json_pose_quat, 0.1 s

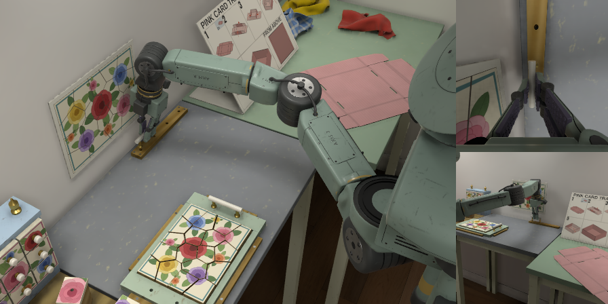R 902 -173 55, 20 0 -98, -98 0 -20, 10. Base. Camera 176 680 976, 36 -65 -67, -88 -48 -1
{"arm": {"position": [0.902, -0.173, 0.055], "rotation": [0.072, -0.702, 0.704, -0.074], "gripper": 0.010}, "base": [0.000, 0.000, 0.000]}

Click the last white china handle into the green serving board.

{"arm": {"position": [0.900, -0.171, 0.071], "gripper": 0.000}}
